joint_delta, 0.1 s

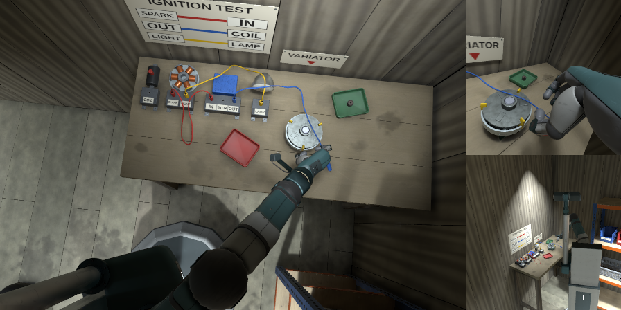R joints -31 41 106 -20 33, 597 357 135, 10 45 -89, 99 8 15, 12, tips 17 28 107, 17 66 108, 6 44 74. Torso joints 684. Base. Camera 330 216 1222, 4 17 -98, 97 -25 -1

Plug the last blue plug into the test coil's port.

R539550386644368500t501500500i500500500m500500500 B500500500
